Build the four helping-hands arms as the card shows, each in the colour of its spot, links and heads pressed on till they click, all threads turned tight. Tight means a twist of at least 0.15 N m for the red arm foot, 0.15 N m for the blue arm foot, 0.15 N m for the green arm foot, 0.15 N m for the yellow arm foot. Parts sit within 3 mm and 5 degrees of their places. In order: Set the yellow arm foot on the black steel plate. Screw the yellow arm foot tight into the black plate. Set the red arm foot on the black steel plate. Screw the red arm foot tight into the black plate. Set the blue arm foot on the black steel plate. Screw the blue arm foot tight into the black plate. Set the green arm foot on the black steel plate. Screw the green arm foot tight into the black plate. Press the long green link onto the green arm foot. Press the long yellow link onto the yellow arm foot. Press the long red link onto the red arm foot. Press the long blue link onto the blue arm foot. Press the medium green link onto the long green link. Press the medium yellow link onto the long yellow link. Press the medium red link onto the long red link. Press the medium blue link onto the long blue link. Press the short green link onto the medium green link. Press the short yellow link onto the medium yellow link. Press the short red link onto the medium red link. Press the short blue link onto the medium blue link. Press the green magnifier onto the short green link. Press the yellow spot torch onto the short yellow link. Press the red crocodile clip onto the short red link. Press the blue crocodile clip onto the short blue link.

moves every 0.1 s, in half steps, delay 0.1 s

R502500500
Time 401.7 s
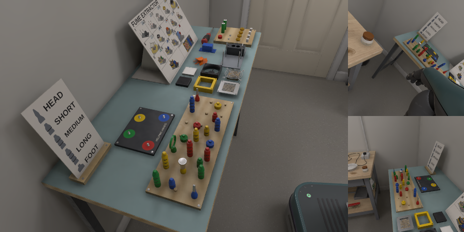C544 R620626335500600500400500509096t515488623i521606624m504606625r487607622l472604602e660619404

R502488500
R502486500
R500490498
hold
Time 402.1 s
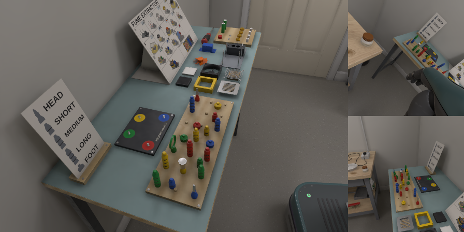C544 R620624335500600500400500509096t515488623i521606624m504606625r487607622l472604602e660619403

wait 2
R500500502
R498502504500500498500
R493504509502500496500
R486508516505498495500
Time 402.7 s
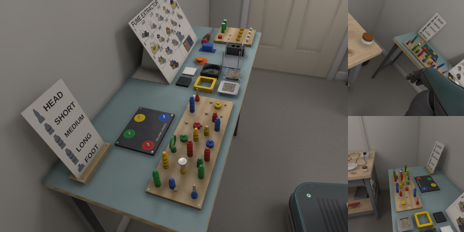C544 R619624335501600500400501509096t515488623i521606624m504606625r487607622l472604602e659619403

R479512526505498493500
R474516533505498489500e500504514
R469518540508498487500e502504514
R464520548508496485500e502504518
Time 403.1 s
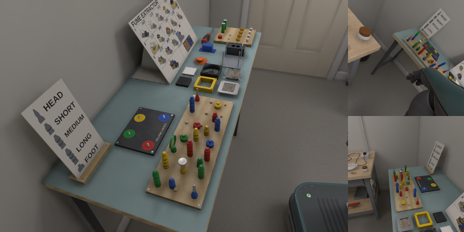C544 R615627341508600504401507508096t515488623i521606624m504606625r487607622l472604602e659619406

R458522557506496483500e497502524
R455522565506496481500e496504528
R454522575505494480500e496504530
R451520583505494480500e496504532
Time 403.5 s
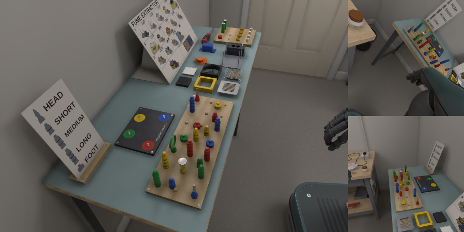C544 R606631353520598509402520505096t515488623i521606624m504606625r487607622l472604602e658620411

R450518592502494482500e495504536
R451514601500492484500e495504538
R454512609498492486500e499504542
R457510617496492487500e500502544
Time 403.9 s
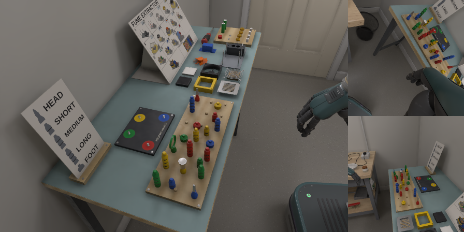C544 R596635372532594511405532500096t515488623i521606624m504606625r487607622l472604602e657621419

R460506624493492489500e502500547
R465502631491492493500e506500549
R473498636490494497500e510498552
R482496641490496501500e517498555
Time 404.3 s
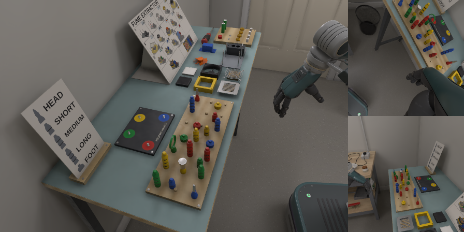C544 R588636398538592507408539493096t515488623i521606624m504606625r487607622l472604602e658621429

R492490646491498505500e521496557
R499482649493498509500e525496558
R505474648494498513500e527494558
R512468647496498518500e531490558
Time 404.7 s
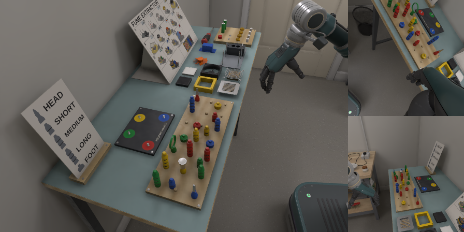C544 R586634428534594501407534488096t515488623i521606624m504606625r487607622l472604602e663620440

R520460644499500520500e535488559
R531454639503502521500e545484562
R542450632505506523500e556480566
R555446624507508523500e574472570
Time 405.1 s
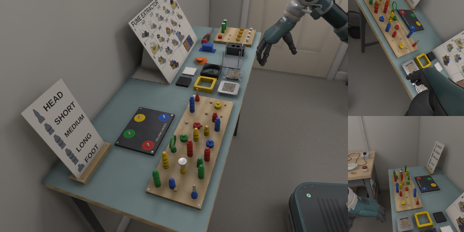C544 R591625461519598501402519489096t515488623i521606624m504606625r487607622l472604602e672617453

R563444607507512521500e588462572
R562442581506514517500e590452570
R552448551502512512500e584448565
R541454529501510508500e573446558
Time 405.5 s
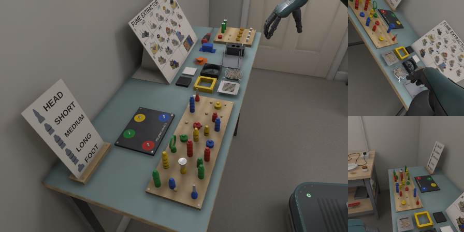C544 R601615478507600503400507498096t515488623i521606624m504606625r487607622l472604602e690608466

R532458514499508506500e564446550
R526462505499506506500e553450541
R521466497497502506500e544454534
R515472494498502504500e535458529
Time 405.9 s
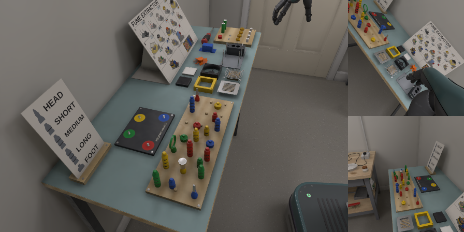C544 R607607482502600503400502503096t515488623i521606624m504606625r487607622l472604602e701598475

R509476491498500504500e527462526
R507480491498500502500e520470521
R505484491498500502500e514478514
R503490492e509484509
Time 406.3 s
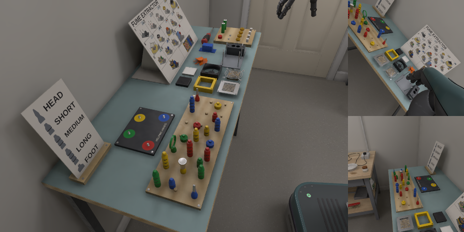C544 R609602481500600501400500503096t515488623i521606624m504606625r487607622l472604602e705591480

hold
hold
hold
hold
hold
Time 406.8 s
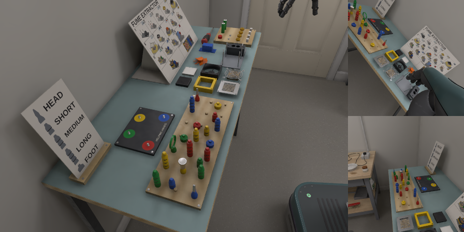C544 R609601480500600500400500503096t515488623i521606624m504606625r487607622l472604602e706590480

R501500496
hold
hold
R501498496
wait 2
B505500505
B514500515
B526499529
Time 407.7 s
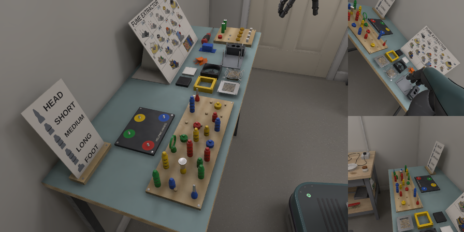C544 R608601479500600500400500502096t515488623i521606624m504606625r487607622l472604602e702591481

B536499541
B546500551
B553501558
B557501563
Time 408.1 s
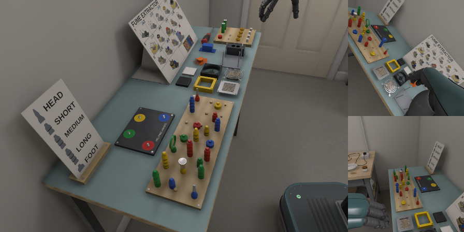C544 R581601471500600500400500490096t515488623i521606624m504606625r487607622l472604602e671590484

B559501566
B559501567
R502500498 B557501564
B552501559
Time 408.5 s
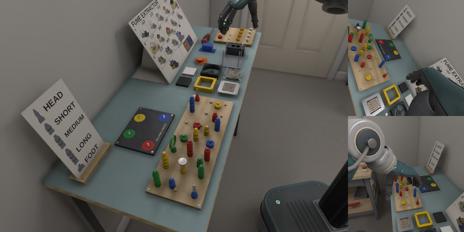C544 R542601452500600500404500472096t515488623i521606624m504606625r487607622l472604602e628590481

B546501551
B538500542
B528500531
B516500519
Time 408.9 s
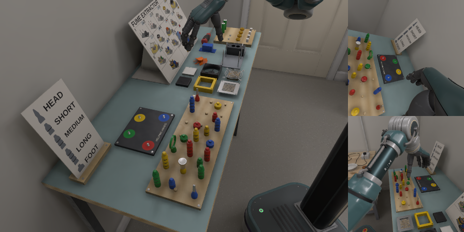C544 R515601432500600500409500459096t515488623i521606624m504606625r487607622l472604602e600591474

hold
hold
hold
hold
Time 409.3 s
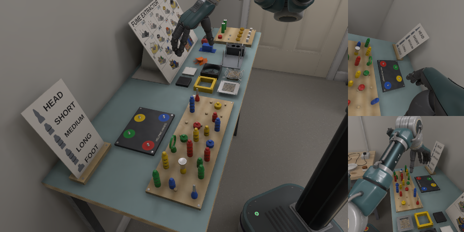C544 R513601429500600500410500457096t515488623i521606624m504606625r487607622l472604602e598591473

hold
hold
hold
hold
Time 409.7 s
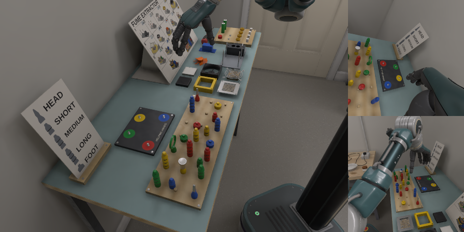C544 R512601429500600500410500457096t515488623i521606624m504606625r487607622l472604602e598591473

hold
hold
Rr500497501
Ri501500500m501500500r500476499l501488505
Ri502500500m502500500r501442481l505457504
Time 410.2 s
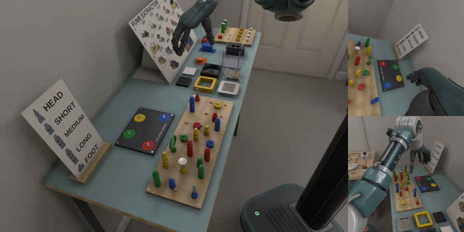C544 R512601429500600500410500457096t515488623i521606624m504606625r487599623l472602604e598591473

Ri502500500r502440455l507437480
Rr502463451l505450456
Rr501489468l503478458
Rr501499489l501498478
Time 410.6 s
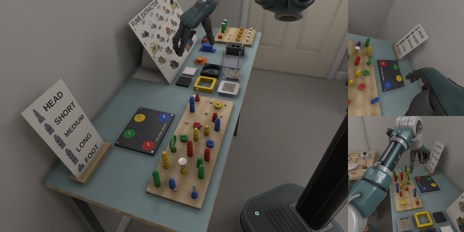C544 R512601429500600500410500457096t515488623i523606624m506606625r489540573l478537568e598591473

Rl500502493
R504506497500498500500t500503501i501493501m500496500r500501495l500501496
R517528496500492500500t500509501i501488501m500491500l500501497
R529552494500484500500t500511501i500486501m500488500
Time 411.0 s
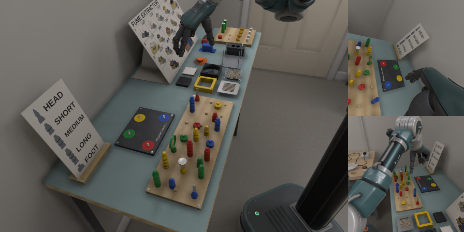C544 R513603429500600500411500455094t515491624i524598625m506602625r490540567l478539560e600591473

R539570491500478500500t500511500i500488500m500488500r500500499
R546580490500476500500t500512500i500489500m500488500
R548588490500476500500t500512500i500489500m500488500
R548588490500474500500t500514500i500489500m501488500
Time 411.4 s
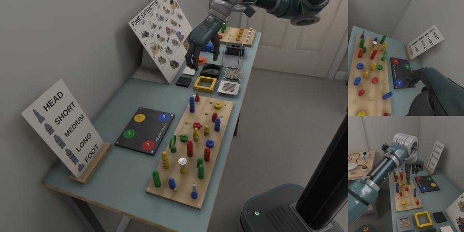C544 R522619427500600500419500441063t515507624i524583626m506586625r490540566l479539560e614593468

R548588490500474500500t500512500i500489500m501488500
R546584490500476500500t500511500i500495500m500489500
R539574491500478500500t500503500i500496500m500495500
R531556492500482500500t500502500m500497500
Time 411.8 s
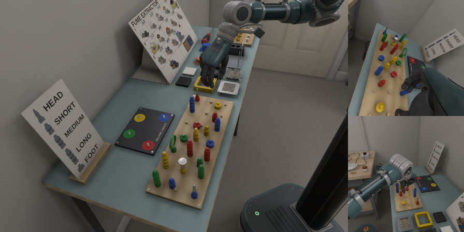C544 R531636426500600500430500428039t515519624i524574626m506573625r490540566l479539560e624592465

R517530496
Rt500510499i499494499m500494499r500500498l500500499
Rt500502500i500499500m500499500r501500500l501500500
Ri500501500r500500501
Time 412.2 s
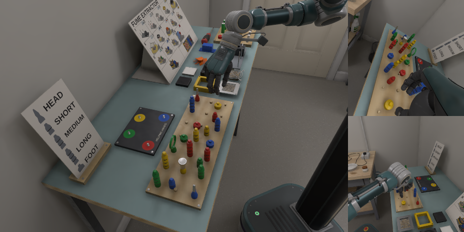C544 R533640425500600500433500426030t515525624i523569625m506569625r490540565l479539559e626592465

Rr500500501
Rt500499500
hold
R499498496
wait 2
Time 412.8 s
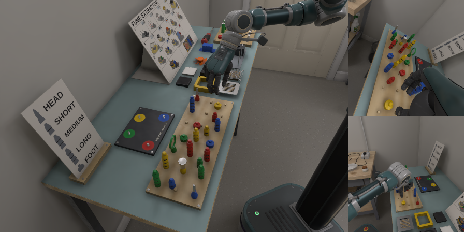C544 R533640425500600500433500426035t515522624i524572625m507571625r490540566l479539560e626592465

R500500498
hold
R500520500
R500550502
R500574502
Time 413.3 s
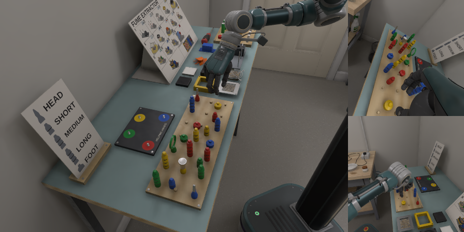C544 R533644425500600500433500426035t515522624i524572625m507571625r490540566l479539560e626593464

R500582500e499524476
R500572500
R500556498
R502534498
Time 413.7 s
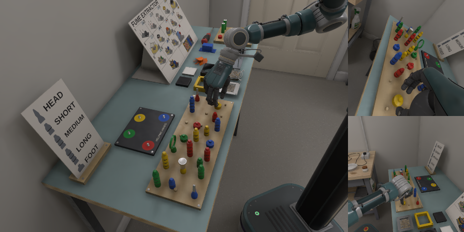C544 R533657426500600500433500426035t515522624i524572625m507571625r490540566l479539560e626597460

hold
hold
Rt500501500i500499500m500499500
Rt500505500i500495500m500495500
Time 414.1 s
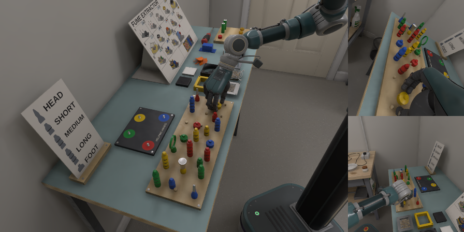C544 R533660426500600500433500426034t515522624i524572625m507571625r490540566l479539560e626597459

hold
Rt500505500i500495500m500495500
Rt500504500i500495500m500495500
Rt500504500i500495500m500495500
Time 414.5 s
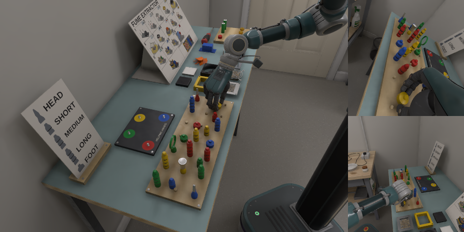C544 R533660426500600500433500426023t515528624i524566626m507565625r490540566l479539560e626597459

Rt500499500i500494500m500495500
Rt500505499i500498499m500498499r500500499
Rt501513496i499496498m499496497r500500497l500500498
Rt502521494i499494498m499494497
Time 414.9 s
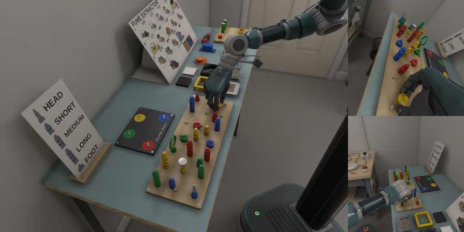C544 R533660426500600500433500426020t515528624i524563625m506563625r490540565l479539559e626597459

Ri499492497m499493497r500500497l500500497
Rt501517495i499491497m500492497r500500497
Ri498490497m500491497r500500497l501501497
Rr500500497
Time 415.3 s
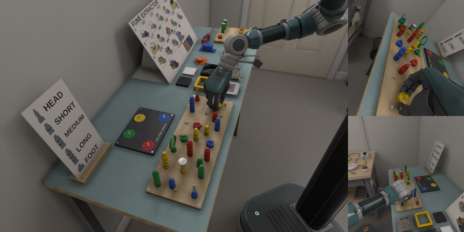C544 R533660426500600500433500426018t516530624i524563625m506563625r490540562l479540556e626597459

Rr500500497l500501498
hold
R500478498r500501497l500500498
R500446498
